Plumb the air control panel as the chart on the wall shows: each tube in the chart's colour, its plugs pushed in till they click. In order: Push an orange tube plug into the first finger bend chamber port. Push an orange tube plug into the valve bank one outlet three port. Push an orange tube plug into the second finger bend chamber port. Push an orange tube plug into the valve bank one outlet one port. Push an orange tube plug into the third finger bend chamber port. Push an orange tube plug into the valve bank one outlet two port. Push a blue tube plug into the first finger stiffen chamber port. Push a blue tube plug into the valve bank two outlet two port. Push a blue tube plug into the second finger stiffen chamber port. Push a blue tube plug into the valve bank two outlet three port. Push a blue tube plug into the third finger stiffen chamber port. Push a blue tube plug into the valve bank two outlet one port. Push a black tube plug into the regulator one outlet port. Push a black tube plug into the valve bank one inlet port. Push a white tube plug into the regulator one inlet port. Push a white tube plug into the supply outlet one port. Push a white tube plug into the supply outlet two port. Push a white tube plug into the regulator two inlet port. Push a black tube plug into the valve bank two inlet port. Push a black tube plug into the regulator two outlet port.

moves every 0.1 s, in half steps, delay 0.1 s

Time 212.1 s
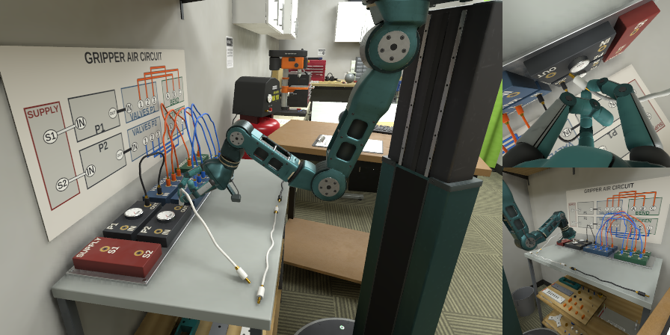C521 R448592438418553478463422450017t500529605i509505650m491505650e550576433

R392502442476502493500
R385504461475500483500
R391502485476496476500
R404498504477494474500
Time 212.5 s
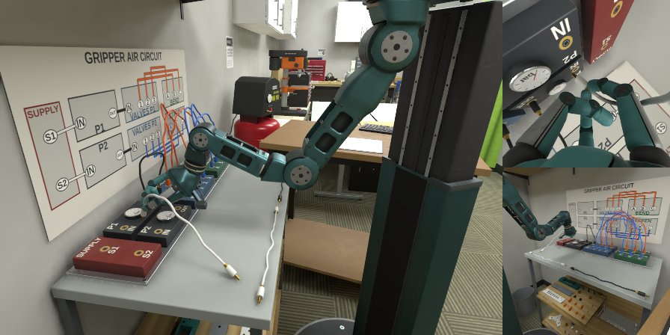C521 R424593426424556468455418465017t500529605i509505650m490505650e523564433

R429502511482496480500
R454510507489498488500
R477512501495498494500
R492504501
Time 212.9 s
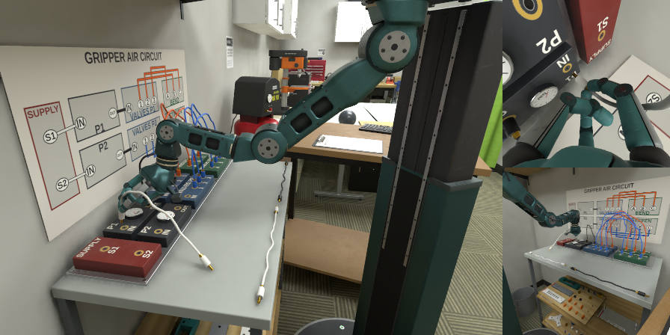C521 R413595427430560460448420472017t500529605i509505650m490505650e511552436

hold
hold
hold
R500502500500504493500
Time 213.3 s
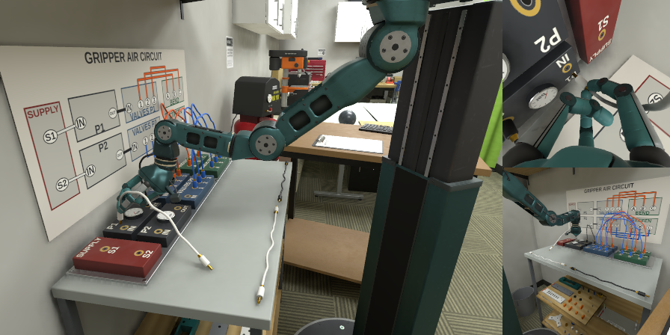C521 R413595427431560460447420472017t500529605i509505650m490505650e509550437

R501504498500506486500
R502504497501506484500
R504506498501506484500
R503508500501504488500
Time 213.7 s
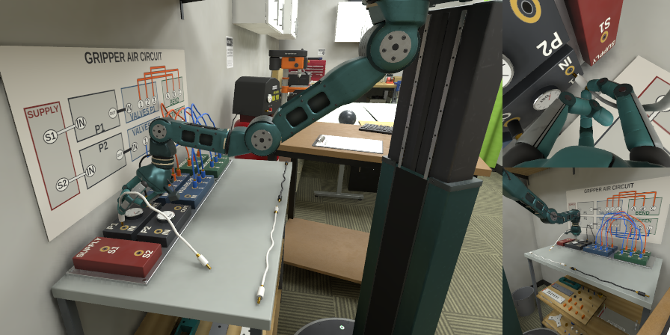C521 R413596427435567463438426474017t500529605i509505650m490505650e505545436

R502510501
R500514500
R500518500
R500520500
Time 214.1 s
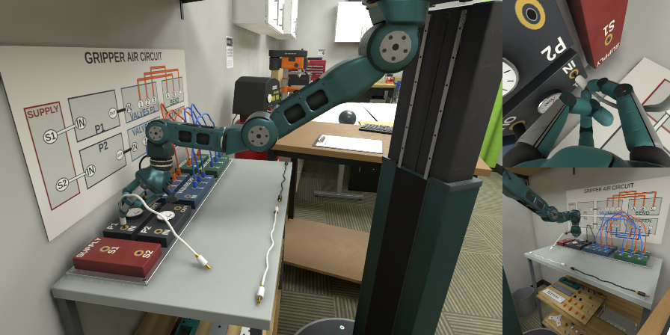C521 R413599427437568464437427474017t500529605i509505650m490506650e504544436

R503526500
R503532500
R503534500
R504536501t500500502
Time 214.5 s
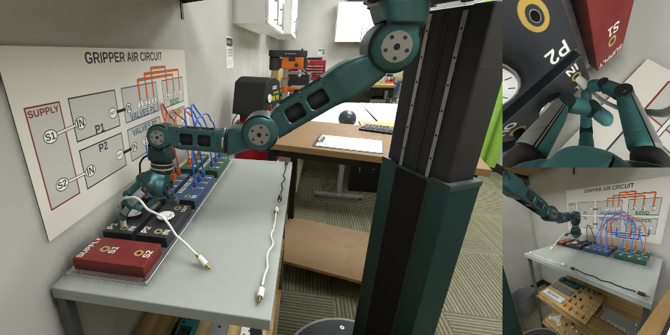C521 R413601427436567464438426474018t500529605i510506650m491505650e504543436

R503538500
R503532500
R503528500t500500499
R503510500t500500498
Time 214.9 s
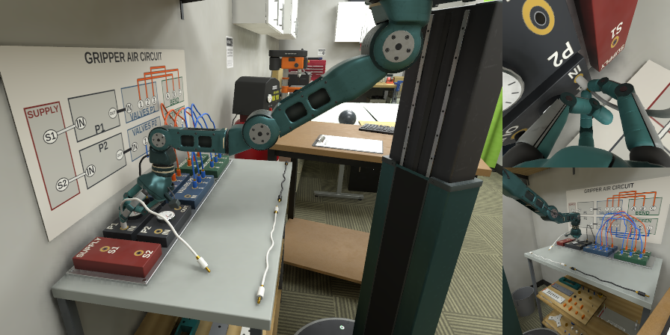C521 R413602427435567463439426474018t500529607i510506649m491505649e504543436

R503492500
R501490498
hold
hold
